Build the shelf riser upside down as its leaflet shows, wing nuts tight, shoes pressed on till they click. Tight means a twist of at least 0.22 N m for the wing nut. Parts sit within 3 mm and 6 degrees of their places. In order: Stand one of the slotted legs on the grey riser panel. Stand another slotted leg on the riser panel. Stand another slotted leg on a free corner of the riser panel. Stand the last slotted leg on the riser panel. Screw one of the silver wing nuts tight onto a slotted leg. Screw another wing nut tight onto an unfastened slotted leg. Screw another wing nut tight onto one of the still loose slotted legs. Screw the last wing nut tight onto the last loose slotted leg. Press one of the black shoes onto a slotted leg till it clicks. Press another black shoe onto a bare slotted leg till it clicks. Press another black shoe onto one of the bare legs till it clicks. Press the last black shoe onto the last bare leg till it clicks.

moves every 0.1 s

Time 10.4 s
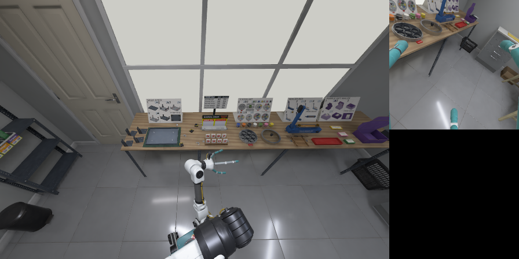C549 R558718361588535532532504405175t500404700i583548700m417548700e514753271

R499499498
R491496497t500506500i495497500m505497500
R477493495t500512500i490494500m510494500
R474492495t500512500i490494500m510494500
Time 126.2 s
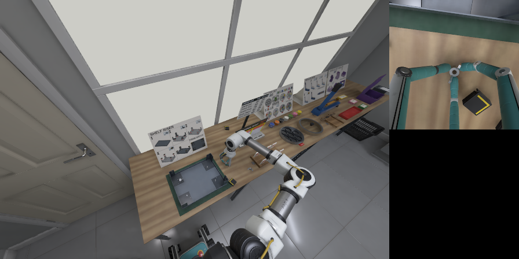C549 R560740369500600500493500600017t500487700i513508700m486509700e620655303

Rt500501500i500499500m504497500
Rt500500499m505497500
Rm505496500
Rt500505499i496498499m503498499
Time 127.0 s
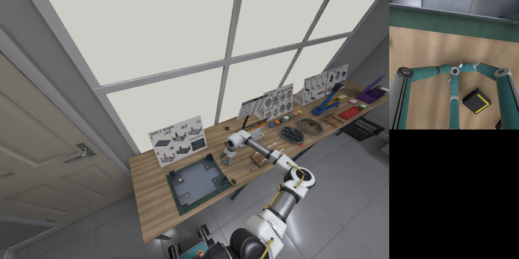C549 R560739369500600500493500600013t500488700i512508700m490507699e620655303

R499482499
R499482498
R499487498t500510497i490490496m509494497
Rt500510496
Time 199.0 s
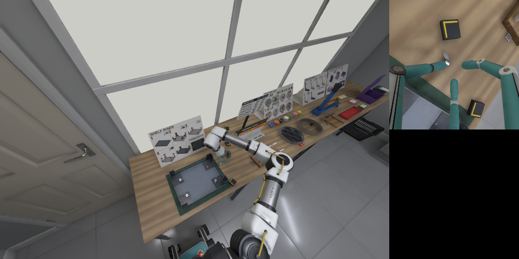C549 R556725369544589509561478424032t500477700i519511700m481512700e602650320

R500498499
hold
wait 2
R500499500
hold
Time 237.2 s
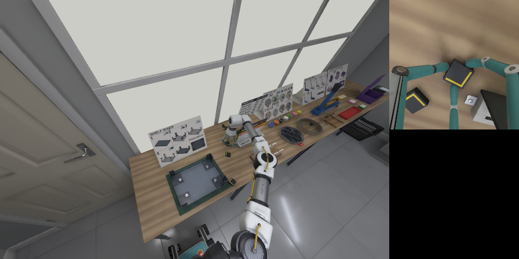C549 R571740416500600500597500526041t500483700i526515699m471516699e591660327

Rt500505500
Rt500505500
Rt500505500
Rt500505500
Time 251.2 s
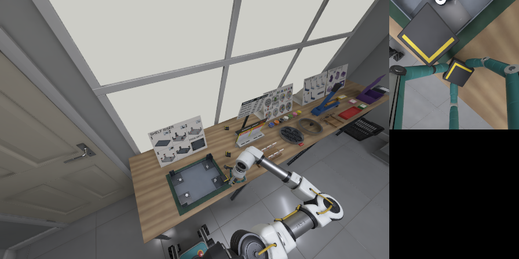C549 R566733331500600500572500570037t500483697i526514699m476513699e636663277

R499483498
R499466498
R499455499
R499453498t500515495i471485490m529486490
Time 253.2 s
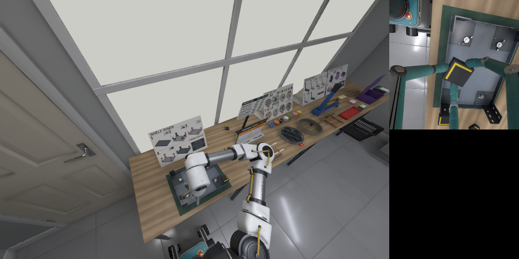C549 R501699302498599510490489599037t500483698i526514699m476513699e580644331

R446512474501479499500
R454519477502479499500
R470530485502482499500e476466497
R485535492501485500500e495469493
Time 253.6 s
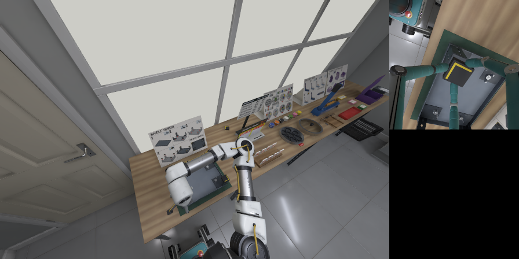C549 R484708294498599512463488592037t500483698i526514699m476513699e558641336

R497525497501491500500
Rt500514495i469487489m530488489
hold
R500499499500500501500
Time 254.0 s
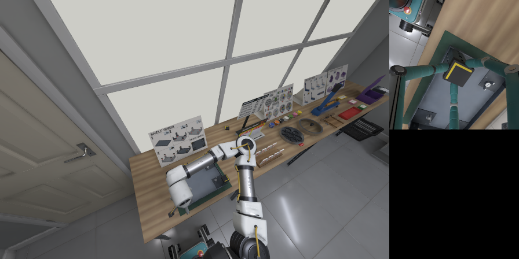C549 R483713293497599512457488590037t500483697i526515699m476514699e558635335

hold
hold
R500502499
R500504498499500500500
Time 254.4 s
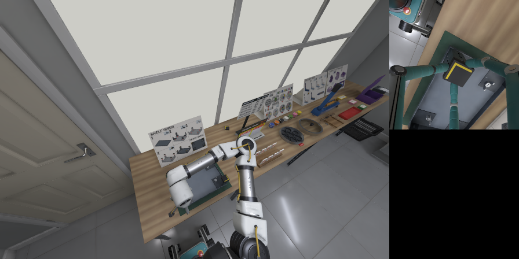C549 R483714294496599512457488590037t500483697i526515699m476514699e558636335

R500506498
R499506499
R499505499
R499505498
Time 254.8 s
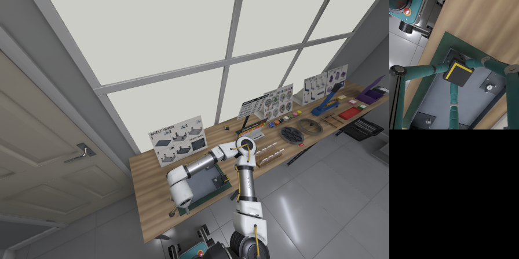C549 R483716294496599511457489590037t500483697i526515699m476514699e558638335

R500503498
Rt500513496m531489489
hold
hold
hold
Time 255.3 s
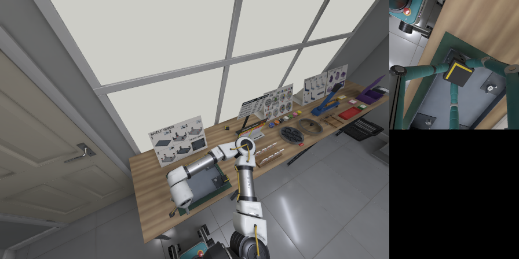C549 R483717293496599511457489590037t500483697i526515699m476514699e558638336

R499502499
R499505499
R499508499
R499508498
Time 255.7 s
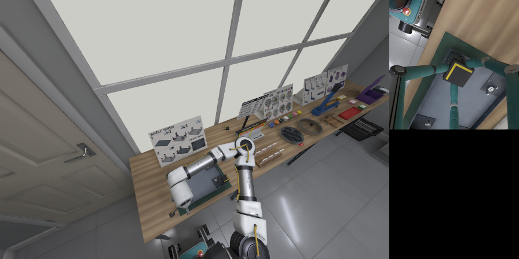C549 R483718294496599511457488590037t500484697i526515699m476514699e558639336

R500510498
R500512499
Rt500515494i473484491m528483490
R499509499
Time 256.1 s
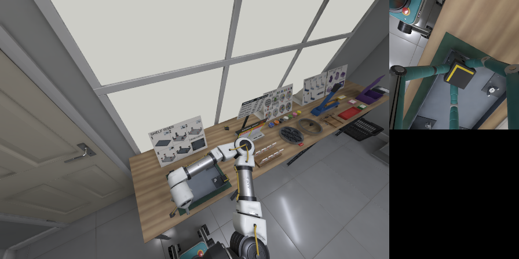C549 R483720294496599511457488590034t500486695i526514698m476513698e558640337

hold
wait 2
R499503500
R499501500
R499498500
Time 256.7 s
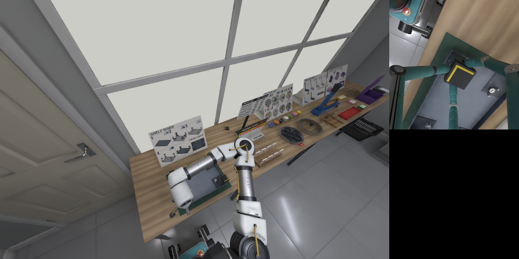C549 R483720294496599511457488590034t500486695i526513698m476512698e558640336

R499496500
hold
R499497499t500514496m527487491
hold
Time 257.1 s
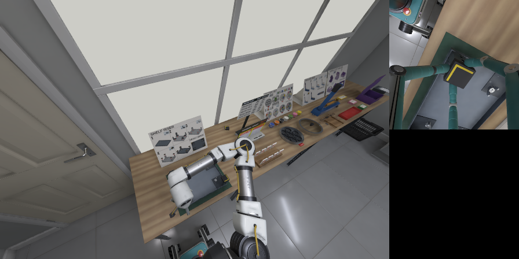C549 R483719293496599511457489590034t500485696i526512698m476511699e558640336

hold
R499499499t500508498i486494497m514493496
R499500499t500500499i500501500m501500500
R499501499t500499500i501500500m499500500
R499498499t500499500i501501500m499501500
R499483499t500499500i501501499m499501499
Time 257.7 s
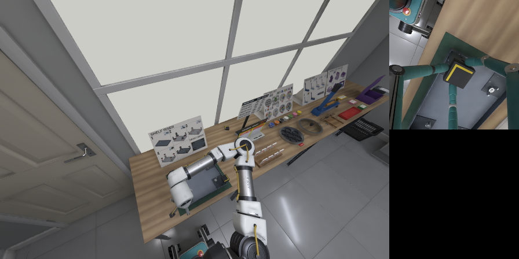C549 R483719293496599511457489590039t500482696i528513699m473512699e558640336

R500466499t500498500i502501500m499501500e508482494
R503455502501501500500t500485502i507505500m493506500e517476492
R509453507502502501500t500488503i502503501m497503501
R521460519504505501500t500486502i505505500m495505500
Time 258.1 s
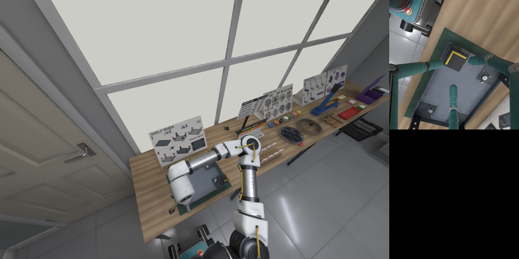C549 R484706295495599512458487590055t500470698i533517699m469517699e562633334

R534470531506507502500t500491501i504504500m496503500
R544481540508509503500i503503500m497503500
R549489544509510503500i499500500e576515476
R551493545509511503500e574519470
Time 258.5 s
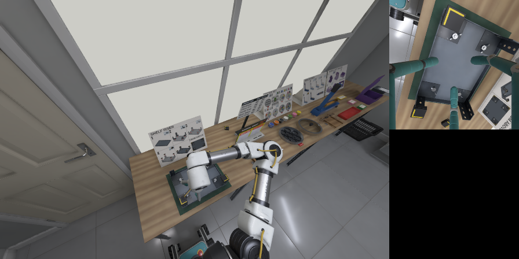C549 R500698312493597522470477593066t500461699i535520699m466520699e584635328

R550494546509511503500e572523466
R550496547509511503500e566528463
R550496547509511503500e560527459
R550498546510511502500t500499500
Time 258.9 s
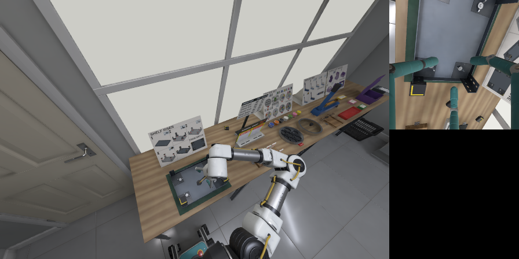C549 R519696330492594533484466593066t500461699i534520699m466520699e608643315

R549498547510510502500
R549500547509509501500
R549501547509509500500
R549503546509510500500
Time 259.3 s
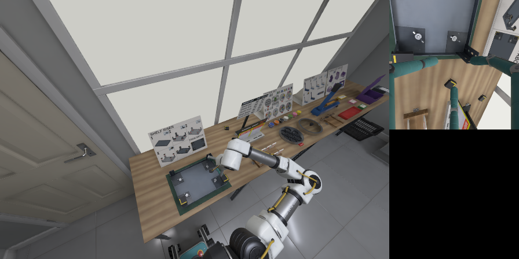C549 R537696349495590544496456590066t500460699i534520699m466520699e623652301

R549504546509510499500
R548507545509509499500
R546510544509508499500
R542516540509508499500
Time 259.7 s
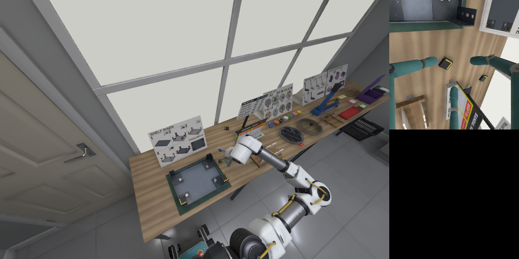C549 R554699366501585553505447585066t500460699i534519699m466520699e630658290

R538521536509508499500
R531530529509508499500
R523537521508507500500
R513542512507505500500
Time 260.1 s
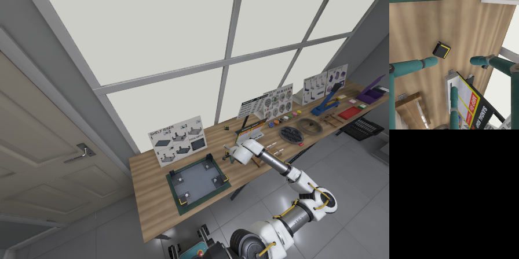C549 R566711378507579560513439578066t500460699i534519699m466520699e633661284

R505545504506504500500
R500546499505503500500
R498543498504503501500
R499529498
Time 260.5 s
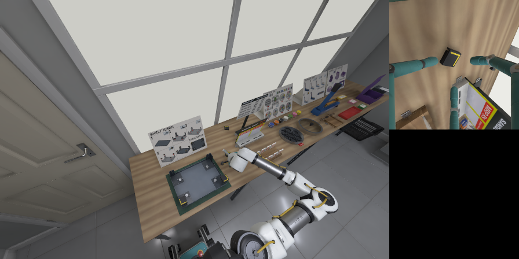C549 R567725379509576564516435574066t500460699i534519699m466520699e634662282

R499513498
R499502498501500500500
hold
hold
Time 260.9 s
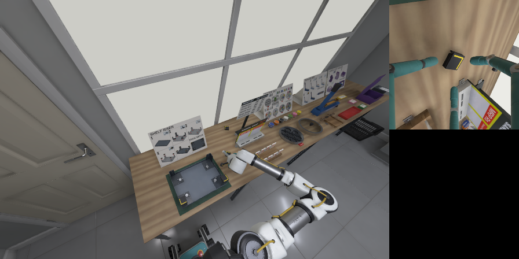C549 R566729378509575565517434573066t500460699i534519699m466520699e634662283

R502501508488500501500
R503502516475500503500
R503503524467500505500
R502504524466500505500
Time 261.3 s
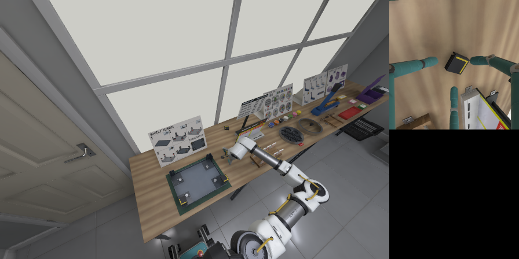C549 R568732383506591540519459589066t500460699i534519699m466520699e629660291

R503504523466499505500
R502505521468499505500
R501507517476500504500
R500511511484500503500
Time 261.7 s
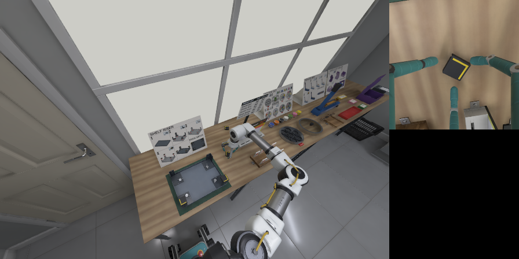C549 R568735387501600504519496598066t500460699i534519699m466520699e617659307

R501513504
R500514500t500502500i498499500m502499500
R500510499t500504500i496498500m504497500
Rt500505500
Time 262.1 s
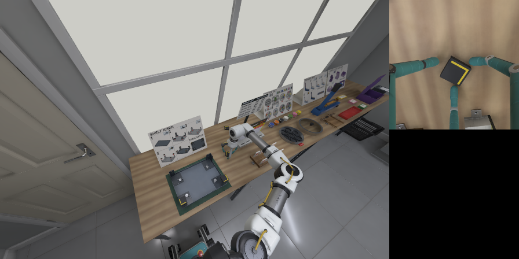C549 R568740388500600500519500598062t500462699i532519699m468519699e613660311

Rt500504500i496498500m504498500
Rt500504500i496498500m504498500
Rt500504500m504498500
Rt500504500i497498500m504498500
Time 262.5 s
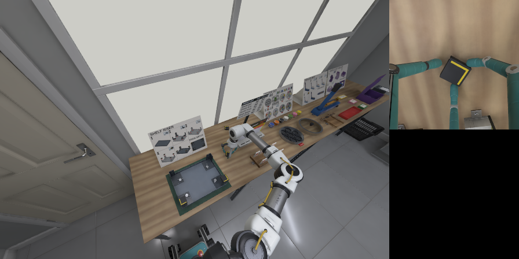C549 R568740388500600500519500598051t500468699i528516699m472516699e614660311

Rt500504500i497498500m504498500
Rt500504500i501500500m501500500
Rt500504500m499500500
Rt500504500
Rt500504500i500501500
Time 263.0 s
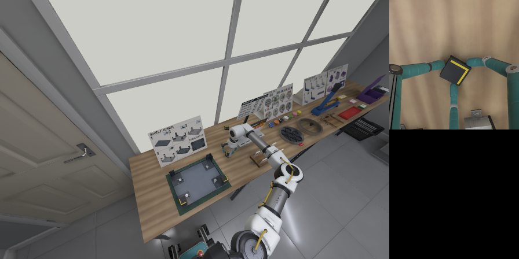C549 R568740388500600500519500598047t500475699i529516699m473515700e614660311

Rt500504500
Rt500504500
Rt500504500
Rt500504500
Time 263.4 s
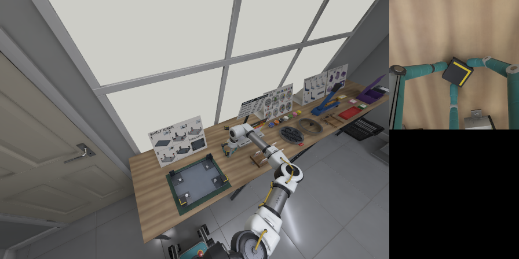C549 R568740388500600500519500598043t500480699i528516699m473515700e614660311

Rt500504500
Rt500504500
Rt500504500
Rt500504500
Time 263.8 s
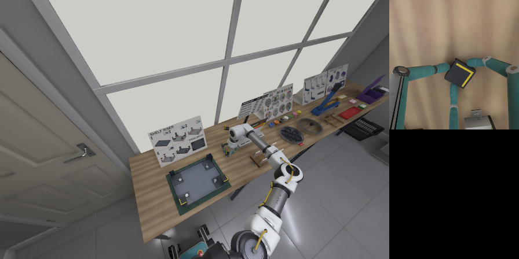C549 R568740388500600500519500598040t500485699i528516699m473515700e614660311

Rt500504500
Rt500504500
Rt500505500
Rt500505500
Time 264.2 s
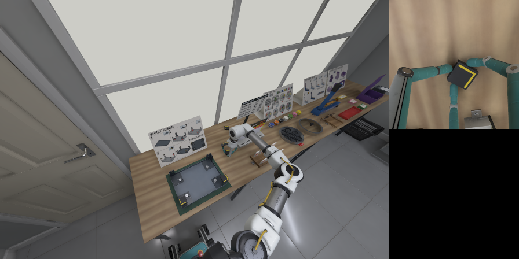C549 R568740388500600500519500598037t500490699i528516699m473515700e614660311

Rt500505500
Rt500505500
Rt500503498i495497499m506497498
Rt500511495i483490496m518490495
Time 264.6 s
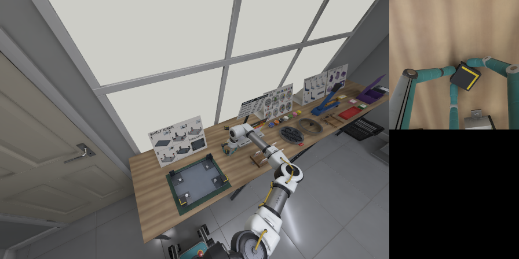C549 R568740388500600500519500598032t500496699i528516699m473515700e614660311

Rt500499500i500500501m501500500
Rt500507498i490496498m510496498
Rt500515494i479490494m520490494
Rt500520491i472485490m528485490
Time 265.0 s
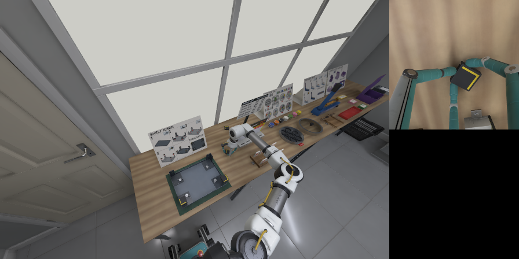C549 R568740388500600500519500598027t500499698i526515699m475514699e614660311

R500497498
R500492498t500516493
R500486499
R499482499
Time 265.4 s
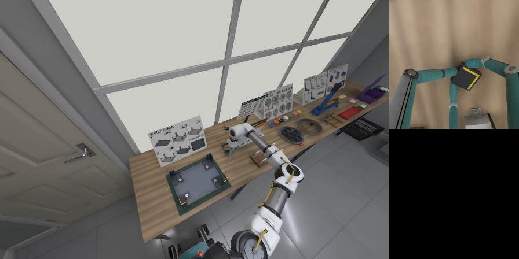C549 R568739388500600500519500598026t500500697i526514699m476513699e614660310

R499482499i473486490
R499486498
hold
hold
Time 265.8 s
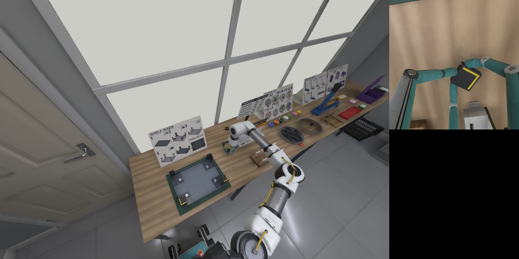C549 R568734388500600500519500598026t500500697i526514698m476513699e614659310

hold
Rt500515494i473486491m528486490
hold
hold
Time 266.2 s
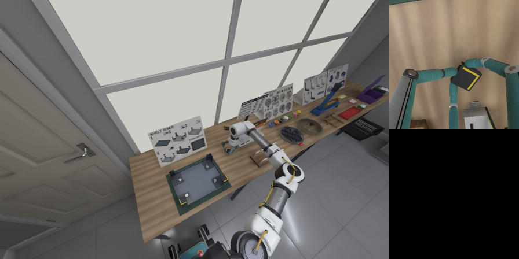C549 R568734388500600500519500598025t500500697i526514699m476513699e614659310

R500498499
hold
R500498498
Ri472487491m529487490
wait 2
R497482497
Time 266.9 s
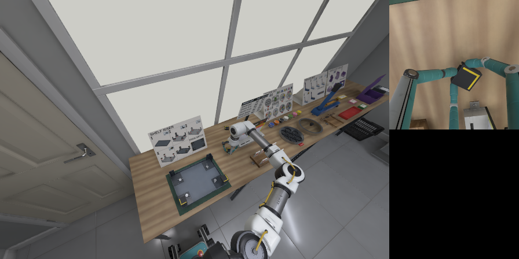C549 R568734388500600500519500598026t500501697i526515699m476514699e614659310

R492466494502499500500e501491499
R477460485508496501500
R462466476514493503500
R449474468518491504500
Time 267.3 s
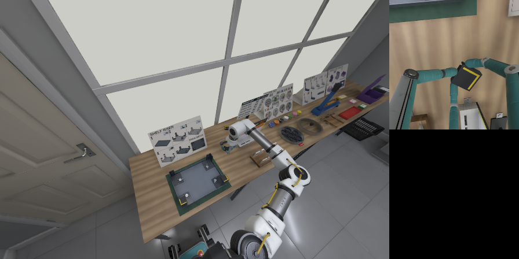C549 R559721383498599512514489598026t500501697i526515699m476514699e617656307

R443478465520490504500t500514494i471487490
R440481463520489503500
R439482463520489502500
R439483464518489501500
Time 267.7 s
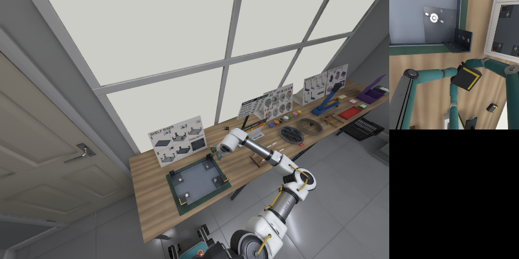C549 R537714372492593536501464593026t500501697i525515699m476513699e621656303

R439485464515490500500e489492514
R439487465511490499500e478487523
R438488466507490498500
R438490467503490496500i471488490m530488489
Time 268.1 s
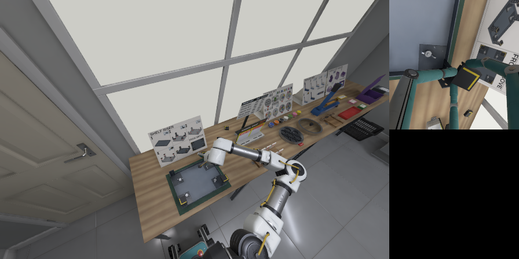C549 R514710361488587547489452587026t500501697i525515699m476513699e612652312

R437492467499490495500
R437494468495490494500
R437495468491491493500e435485537
R437496469487491492500t500513495e430484532
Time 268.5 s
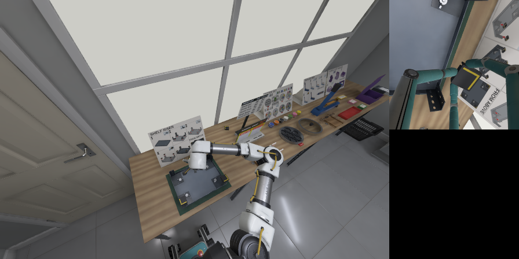C549 R492708349490591539475459588026t500501697i525515699m476514699e591647327

R437497470485490492500
R437499470484490492500
R439501471483490493500
R447509476483490494500
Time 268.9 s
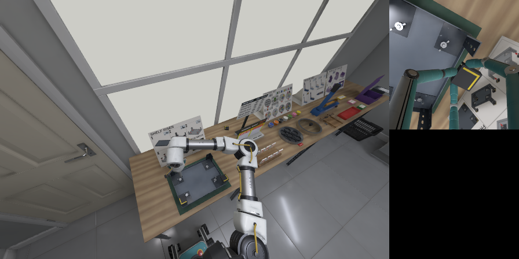C549 R470709338496598519461481590026t500501697i525515699m476514699e563644336

R460516481485491495500
R477514489490494497500
R490507494
hold
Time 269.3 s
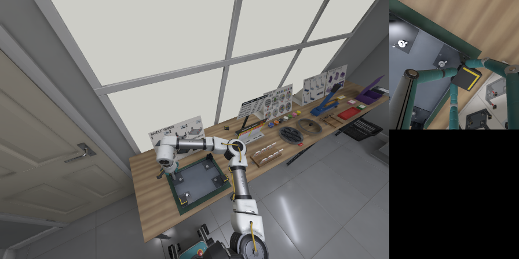C549 R463714333500600507454494589026t500501697i525515699m476514699e551647338

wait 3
R500499499t500512495i470488490m531489489
hold
R500499500
hold
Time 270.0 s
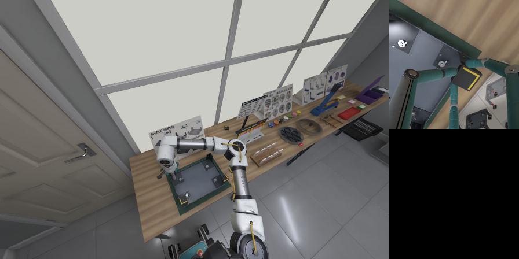C549 R463714334499600507454493589026t500501697i526515699m476514699e551648338

R500499499
hold
hold
R499502498
R499504498
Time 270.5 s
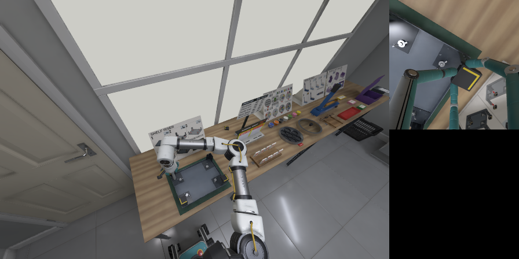C549 R463715334499600507454493589026t500501697i526515699m476514699e551648338

R499506498
R500505498
R500506498t500511496i469489490
R500505499
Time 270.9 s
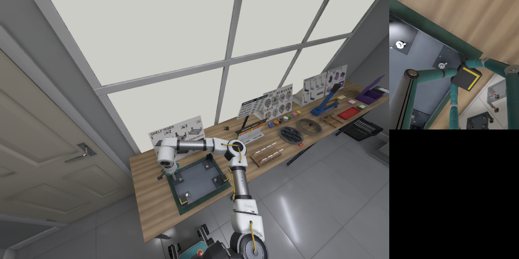C549 R463717333499600507454493589026t500500698i525515699m476514699e551649339

hold
R499501499
hold
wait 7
R499502498t500515494i464486486m537486486
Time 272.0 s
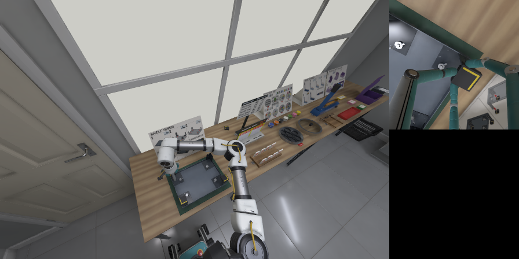C549 R463718334499600507454493589026t500500698i525515699m476514699e551650339

R499505498t500516493i463485485m538485485
R500507498i462485485
R500507498
R500510498i464485486m538486485
